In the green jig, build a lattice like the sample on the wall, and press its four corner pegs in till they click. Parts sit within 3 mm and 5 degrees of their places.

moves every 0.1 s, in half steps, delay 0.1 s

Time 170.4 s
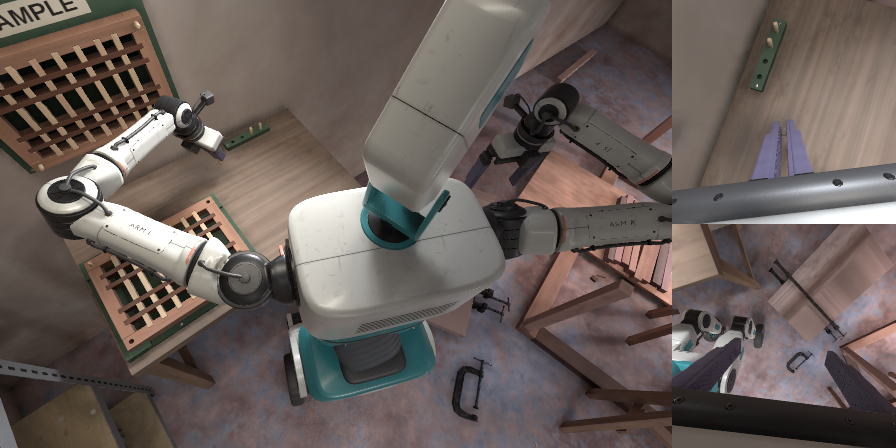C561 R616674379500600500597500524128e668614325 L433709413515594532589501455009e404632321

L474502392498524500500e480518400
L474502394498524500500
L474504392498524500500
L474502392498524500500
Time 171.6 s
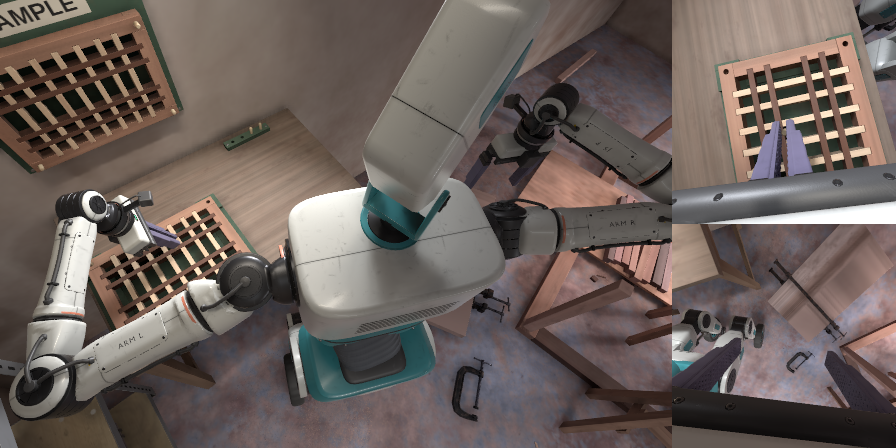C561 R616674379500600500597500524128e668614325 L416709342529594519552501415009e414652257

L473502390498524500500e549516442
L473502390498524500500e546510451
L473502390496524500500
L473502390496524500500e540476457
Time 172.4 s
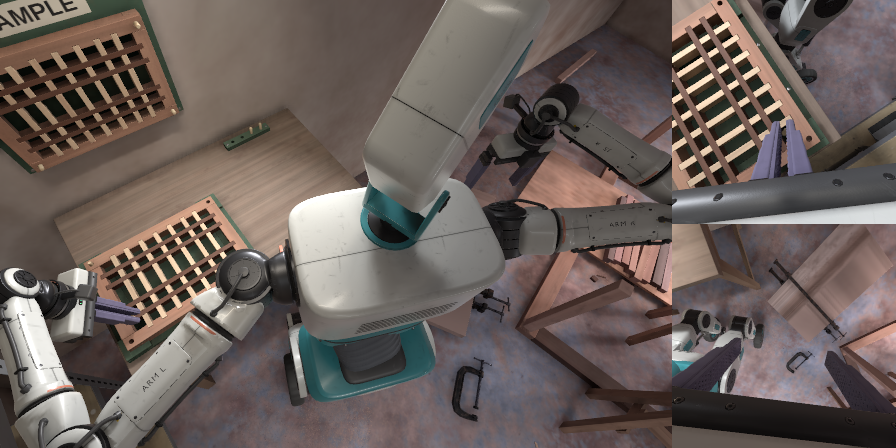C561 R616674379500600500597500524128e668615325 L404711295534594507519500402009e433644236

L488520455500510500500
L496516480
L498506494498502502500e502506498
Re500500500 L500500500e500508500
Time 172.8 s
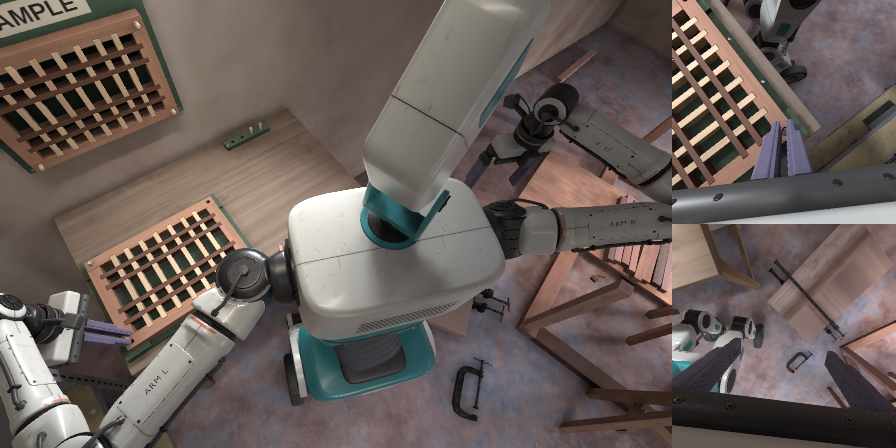C561 R616674379500600500597500524128e668615325 L402714289534594505514500401009e435643235

hold
hold
hold
hold
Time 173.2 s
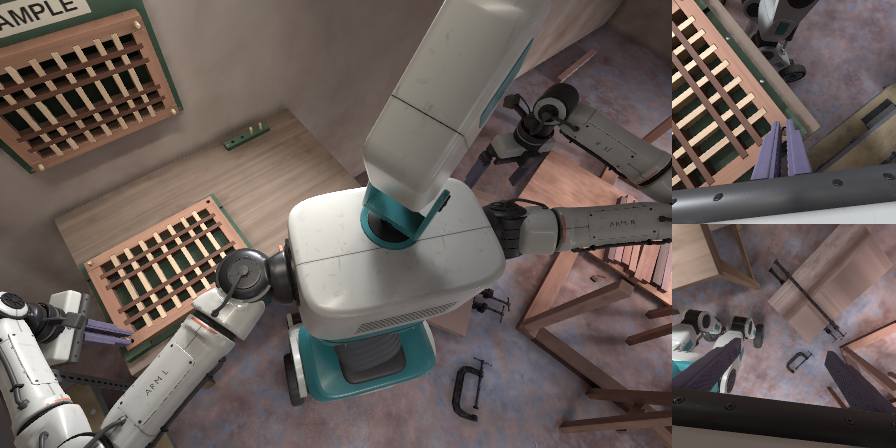C561 R616674379500600500597500524128e668614325 L403714289534594505514500401009e435644235

L502504502502500500500
L502508502504500502500
L502512500
L502516500
L500522500
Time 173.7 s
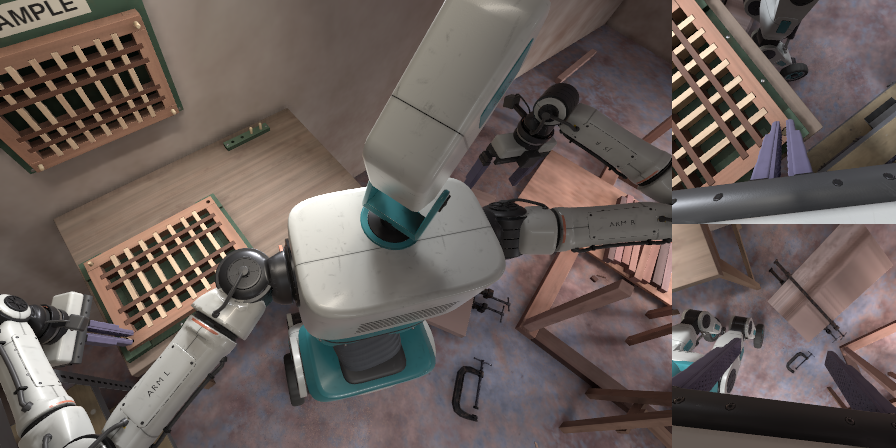C561 R616674379500600500597500524128e668614325 L403716289533594506514502401009e436645235

L498524500
L500514500
hold
hold
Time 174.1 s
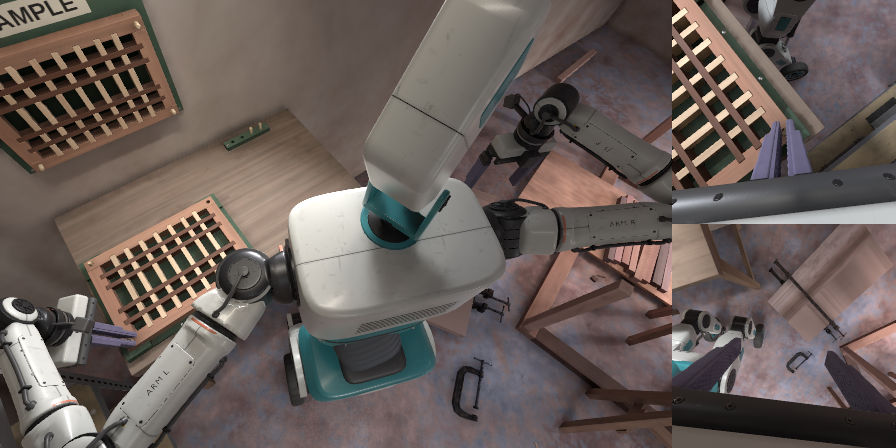C561 R616674379500600500597500524128e668614325 L403719289533594506514502401009e435645235

L500504500500500500510
L500504500500500500508
hold
hold
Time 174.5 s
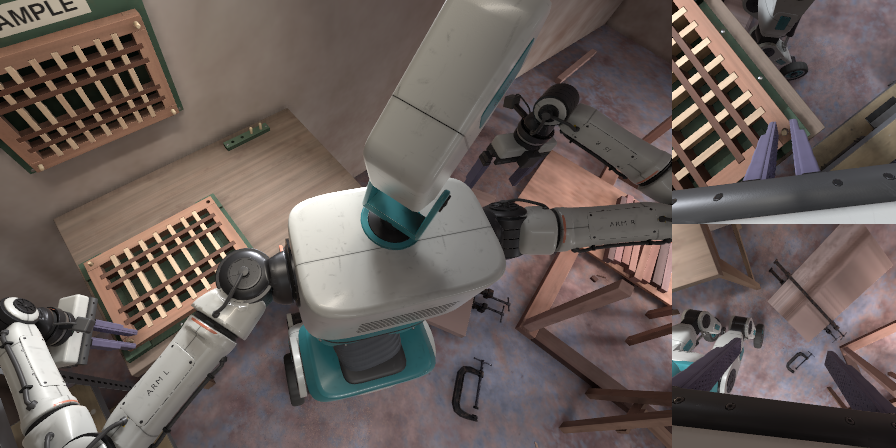C561 R616674379500600500597500524128e668614325 L403720289533594506514501401019e435645235

L502488500
L504470500
L506470500500500500483
L504486500
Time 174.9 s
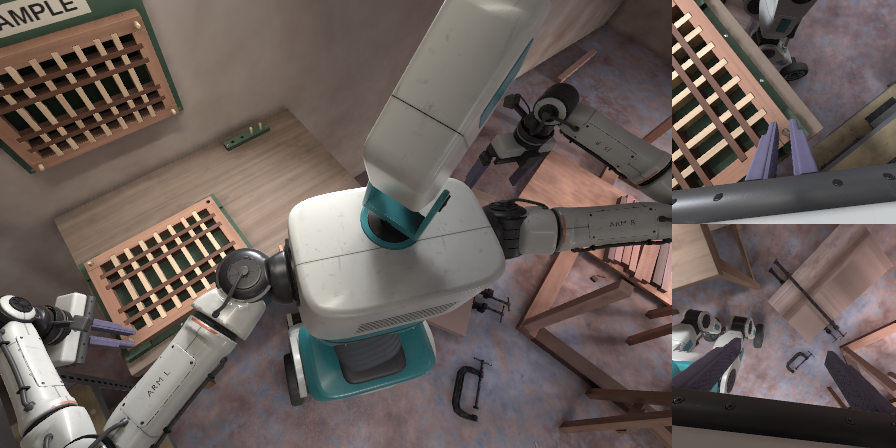C561 R616674379500600500597500524128e668614325 L404715289533594506514502401000e436644234

hold
hold
L500504500
L500512500
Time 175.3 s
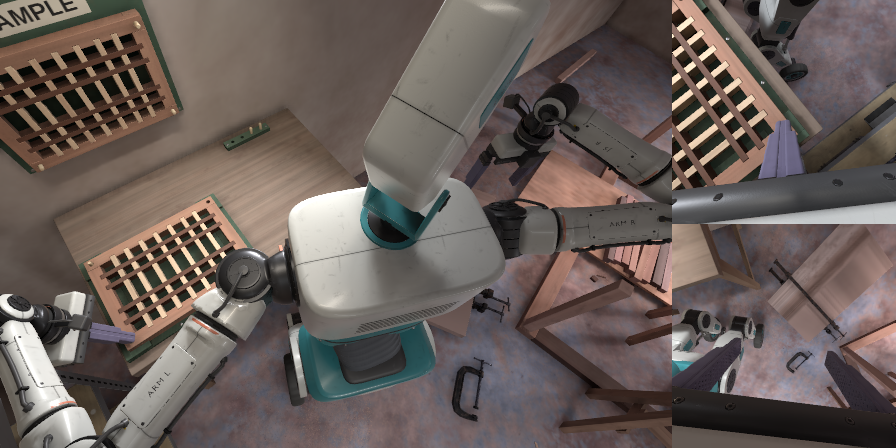C561 R616674379500600500597500524128e668614325 L404715289533594506514502401000e436644234

L500518500
L500522500
L500528500
L500538500
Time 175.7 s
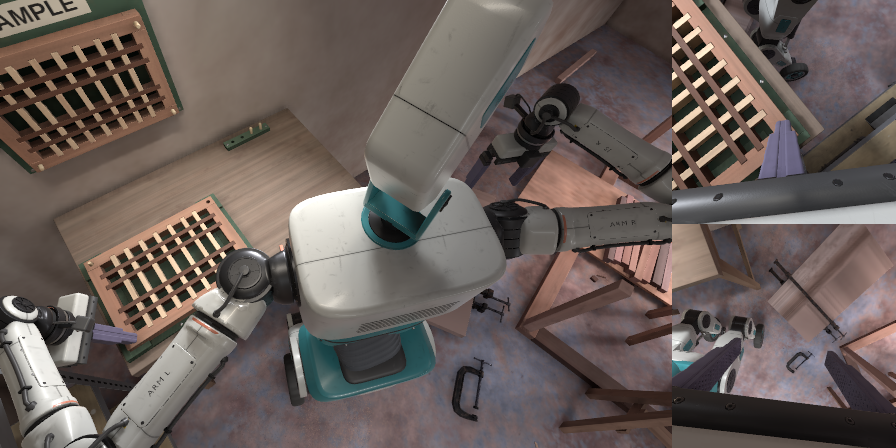C561 R616674379500600500597500524128e668614325 L404718289533594506514502401000e436645235

L502534500e500518502
L502534498e502518500
L500534498e500506500
Le500504500
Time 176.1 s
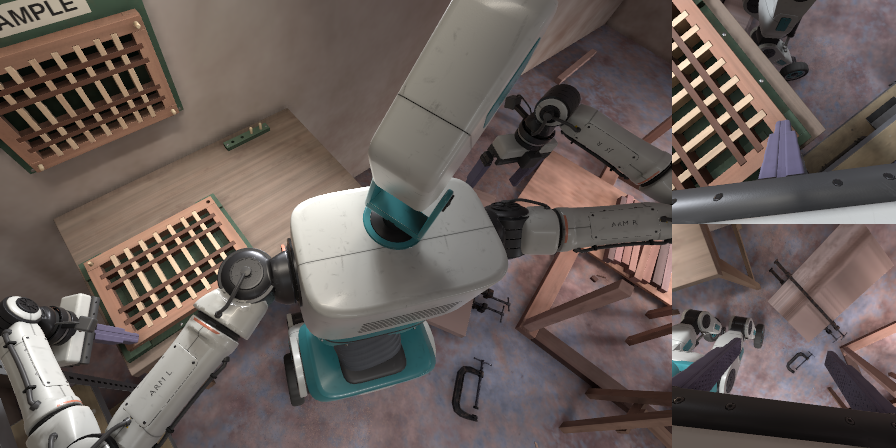C561 R617675379500600500597500524128e668614325 L404719290533594506514502401000e436646235

hold
L500520500500498498500
L500498500
L508484525500494500500
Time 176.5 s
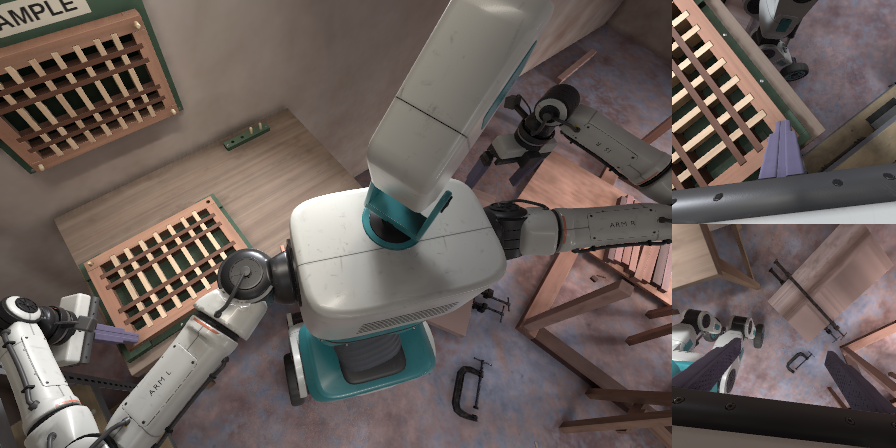C561 R616674379500600500597500524128e668615325 L404718290534594506515501401000e436645235

L521478568500486500500
L527482594500480500518e468508524
L528492601500478500500
L526498600500478500500
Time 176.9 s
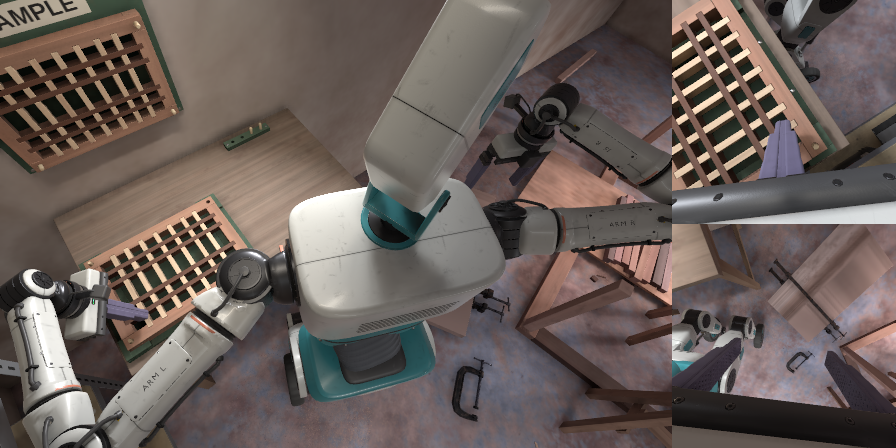C561 R616674379500600500597500524128e668614325 L409715308532594510528501404000e430646239

L528500603500478498500
L528500603502478498500
L526500602502476500500e456506547
L528500603502476500500
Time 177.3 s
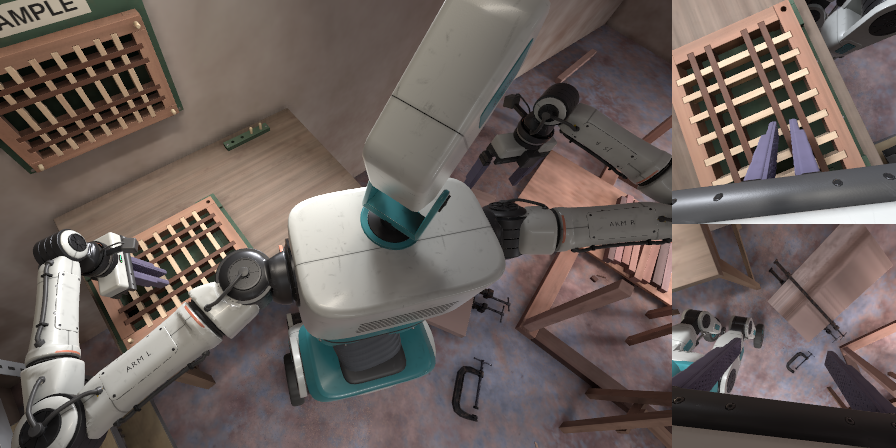C561 R616674379500600500597500524128e668614325 L416715331530594515544500410018e419646249

L526500602502478500500
L528502601500478500500
L526500600500478500500
L526500600502478500500
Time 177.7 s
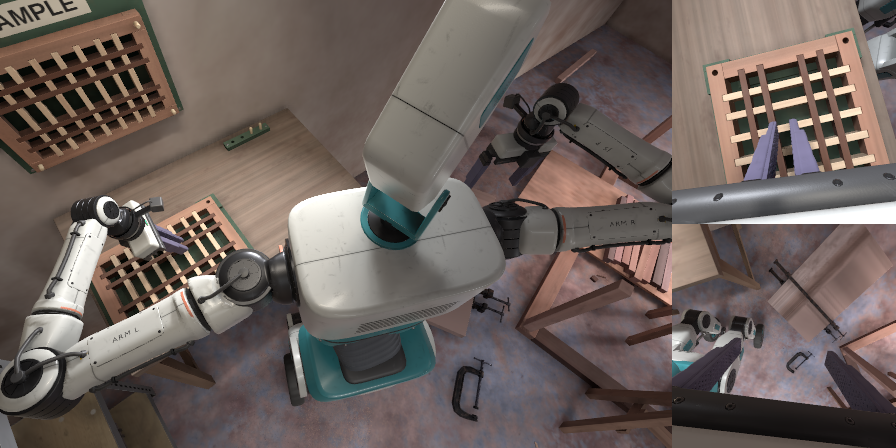C561 R616674379500600500597500524128e668614325 L422715353527594520558500419018e408643266

L526500602502476500500
L526500602502476500500
L526498600502478500500
L526498600502478500500
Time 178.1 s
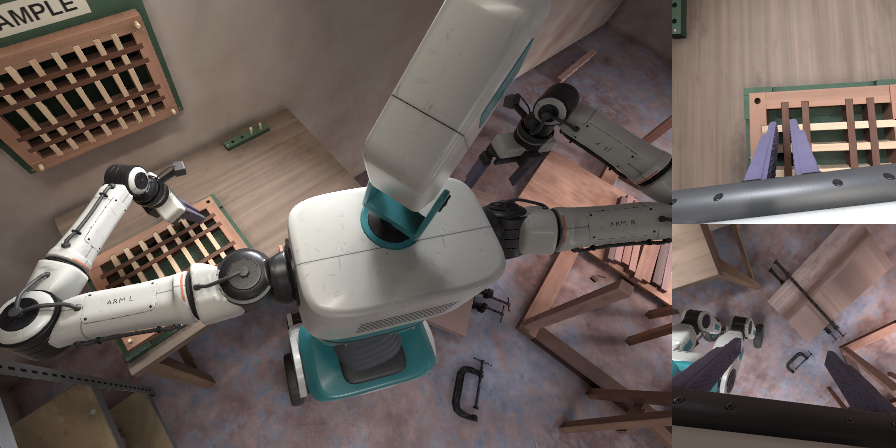C561 R616674379500600500597500524128e668614325 L428715376523594524572501430018e402641286

L526500600500478498500
Re500500498 L526502600500478500500e496488600
L526500600502478500500e504486597
L524498602502478500500e511488593
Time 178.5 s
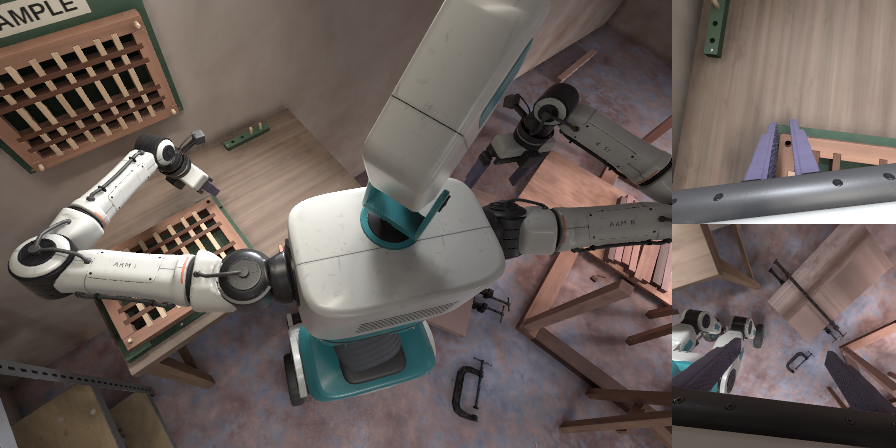C561 R616674379500600500597500524128e668614325 L434715399519594528583500444018e401639309

L524500600502478500500
L526500600502478500500
L526500600502476500500
L526500600502476500500
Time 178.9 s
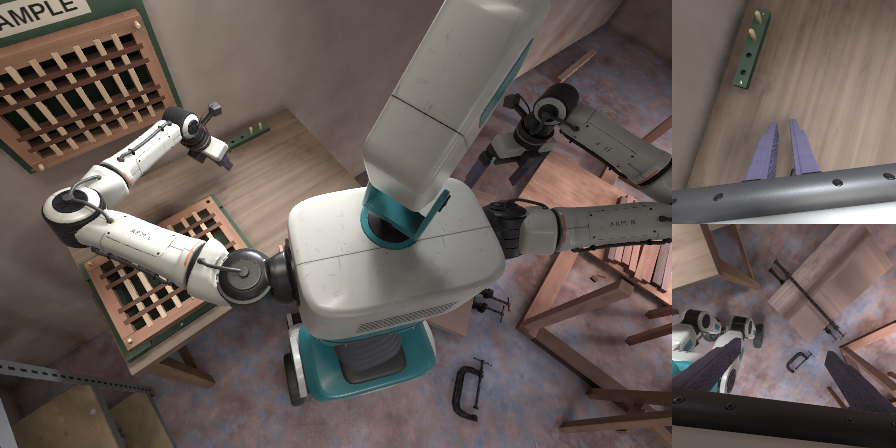C561 R616674379500600500597500524128e668614325 L440715421514594531591500459018e407638331

L524500600502478500500e549494592
L524500600500478500500
L524498600502478502500
L524500598502478502500
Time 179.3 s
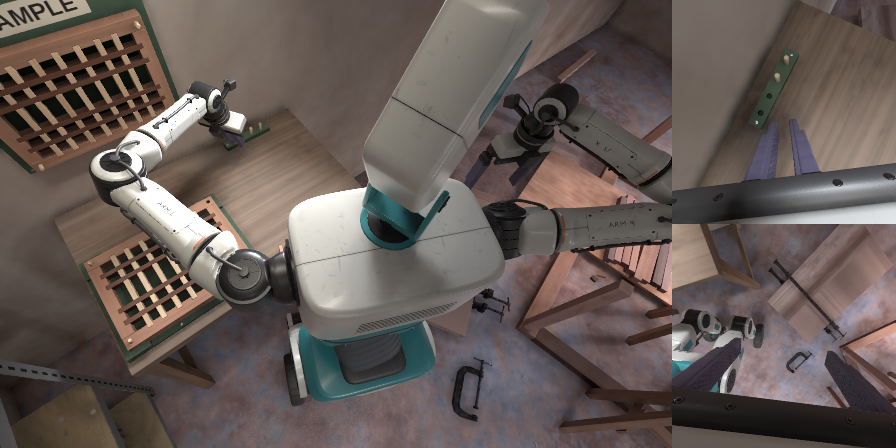C561 R616674379500600500597500524128e668614325 L446715444509594533597500475018e420638351

L522500598502478500500
L518504580502482500500
L510514549502490502500
L504514524502494502500
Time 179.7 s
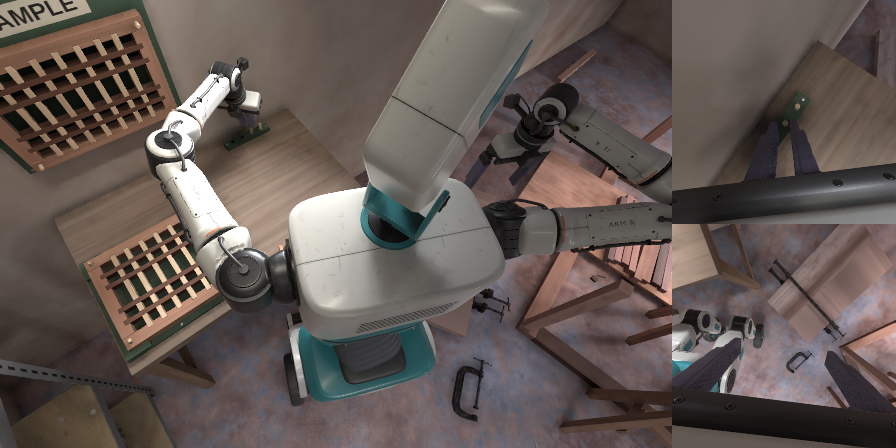C561 R616674379500600500597500524128e668614325 L451716461504594533599500488018e436642365

L499508508
hold
hold
hold
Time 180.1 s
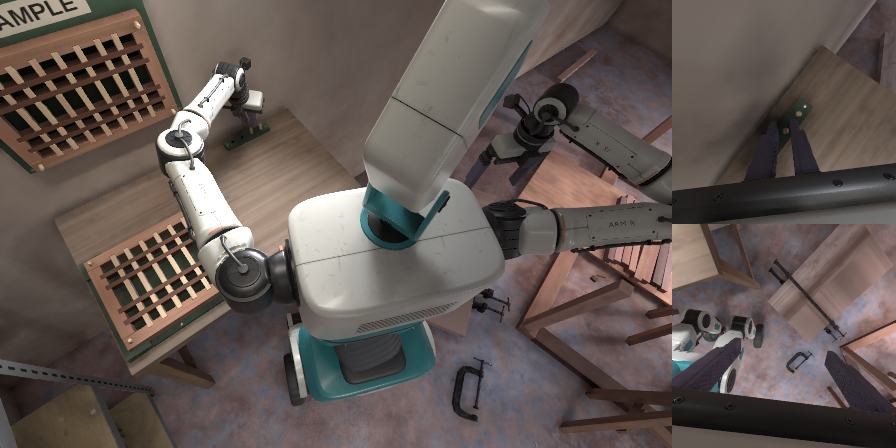C561 R616674379500600500597500524128e668614325 L451717462504594534599500489018e437643366

L498508500
L500518500500502500500
L500524500
L500526500
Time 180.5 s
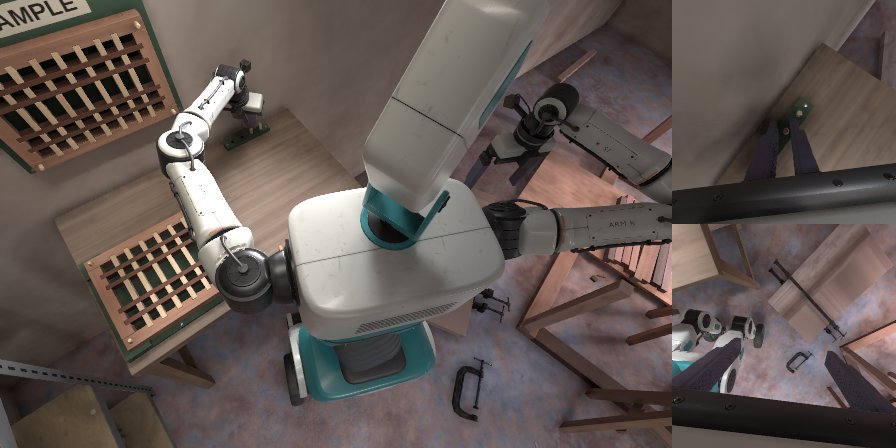C561 R616674379500600500597500524128e668614325 L451721462504594534599500488018e438644366

L500516500
hold
L500500500
L500500500500500500482
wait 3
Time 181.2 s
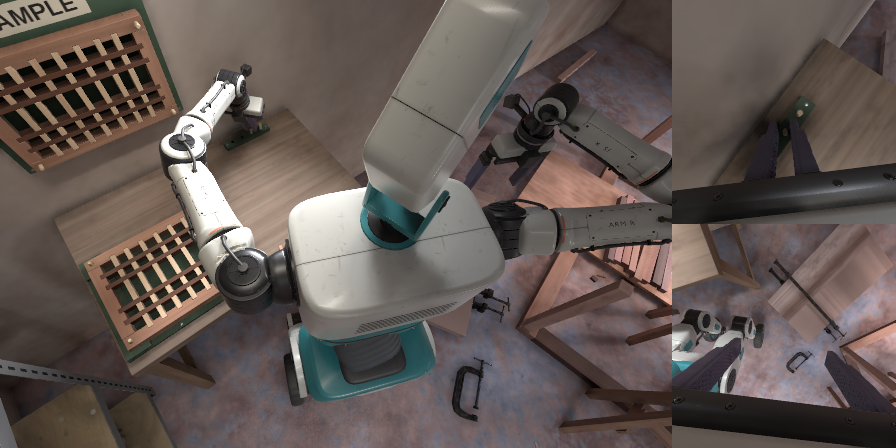C561 R616674379500600500597500524128e668614325 L451723462504594534599500488018e438646366

hold
hold
L498488500e500486502
L498468498
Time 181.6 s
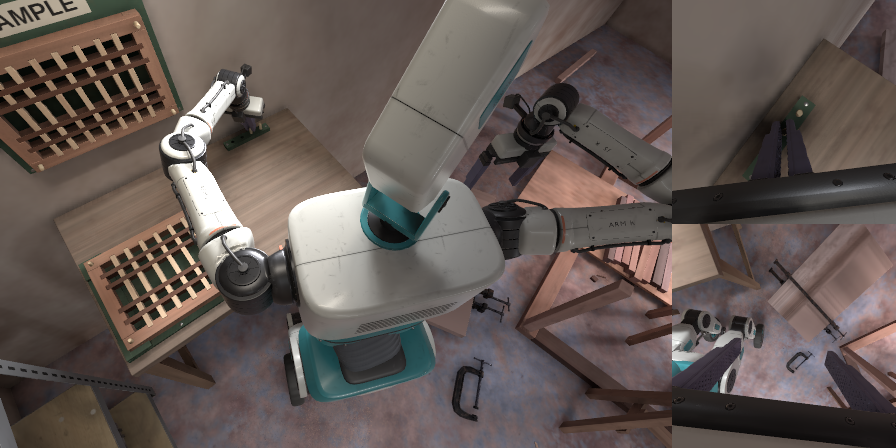C561 R616674379500600500597500524128e668614325 L451722462504594534599500488009e438644366

L495450482
L488444455
L477452432
L473474416
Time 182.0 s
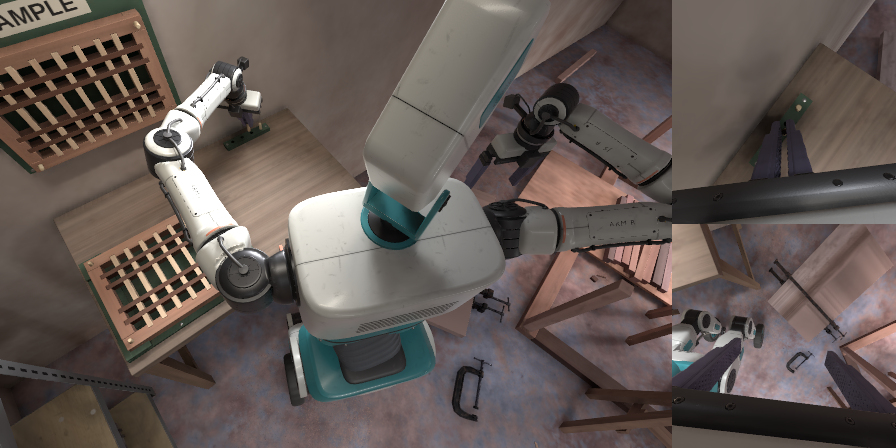C561 R616674379500600500597500524128e668614325 L449712455503594535599501488009e427637358

L473492408498500498500e430482424
L473498404e438486423
L471500403e444488417
L471502403
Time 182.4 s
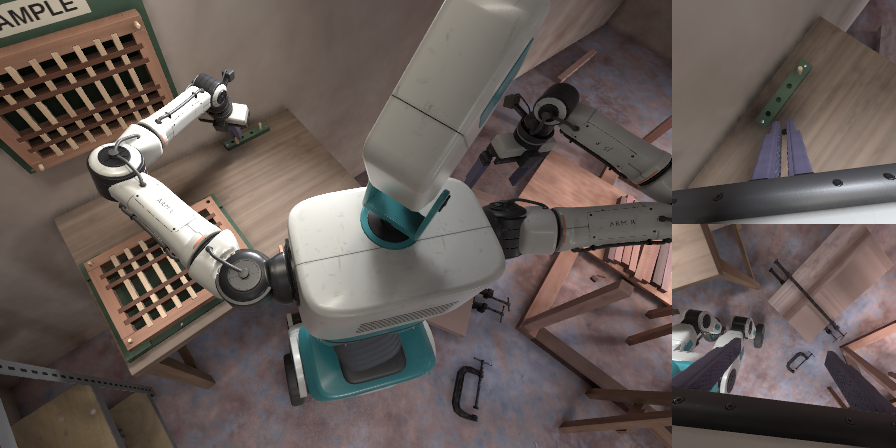C561 R616674379500600500597500524128e668614325 L443709435504594535599500489009e412633340

L471502405
L471502405
L471502403
L471502403
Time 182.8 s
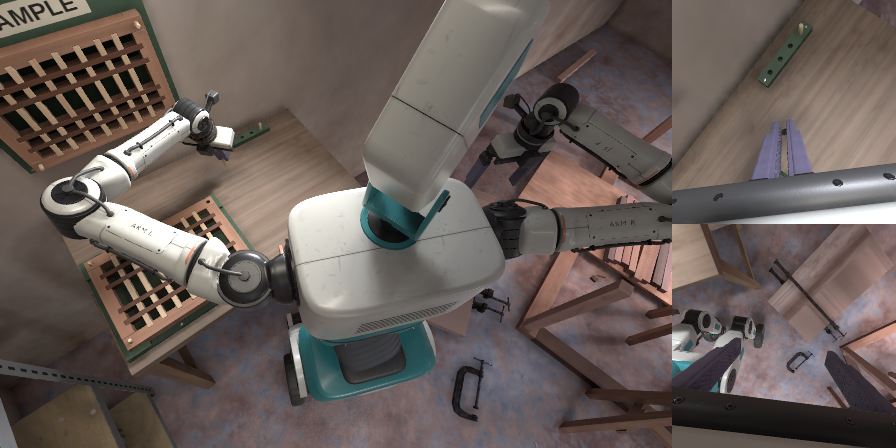C561 R616674379500600500597500524128e668614325 L436709414504594535599500488009e403635319

L471506405
L471508409
L478514426
L486522453
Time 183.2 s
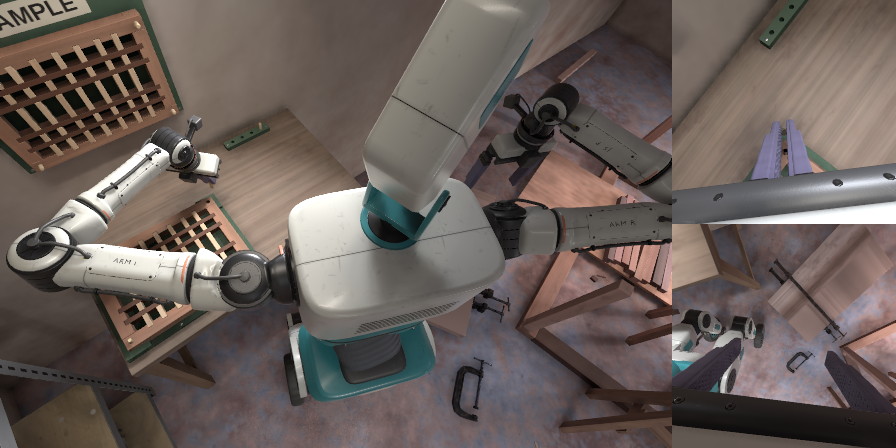C561 R616674379500600500597500524128e668614325 L430710393504594535599500489009e400639299

L492520475
L497510492
hold
hold
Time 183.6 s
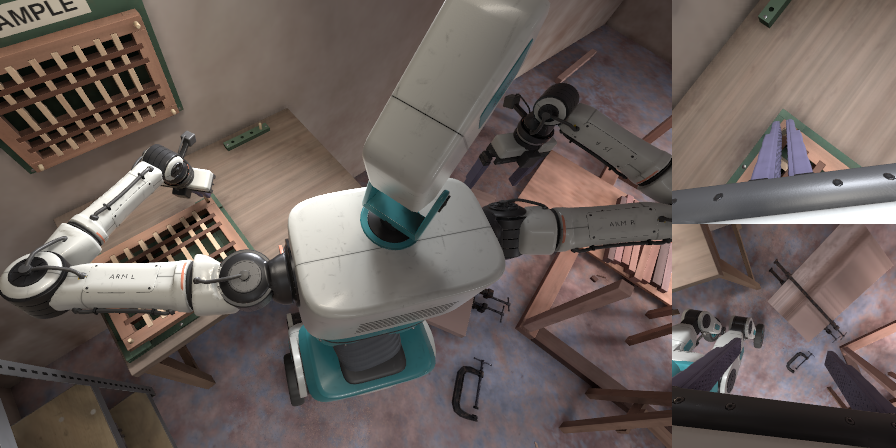C561 R616674379500600500597500524128e668614325 L428714389504594534599500488009e400640296

hold
L500504500
L500508500500500502500
L500512500
L502516500
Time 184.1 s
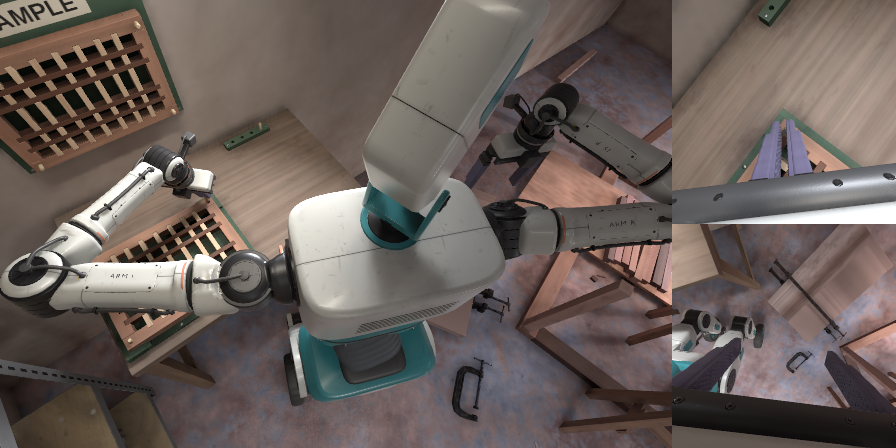C561 R616674379500600500597500524128e668614325 L428715389503594534599501488009e400640296

L500522500
L500524500
L500516500
hold
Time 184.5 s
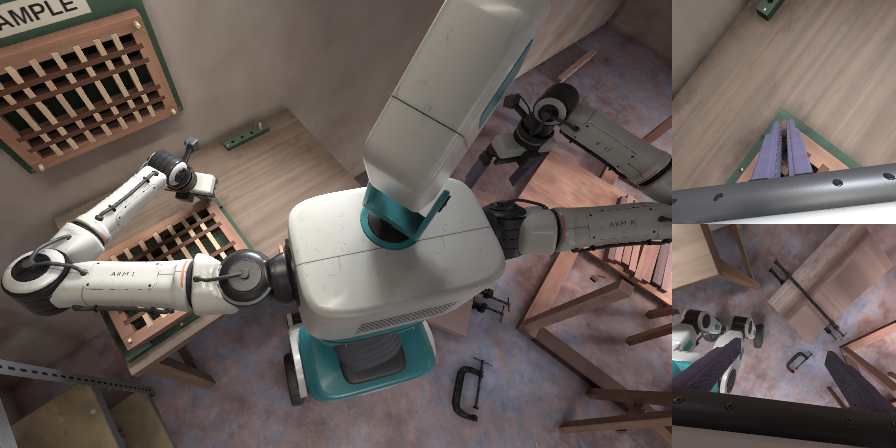C561 R616674379500600500597500524128e668614325 L429719389503594534599501488009e400640297

hold
L500504500500500500510
L500504500500500500508
hold
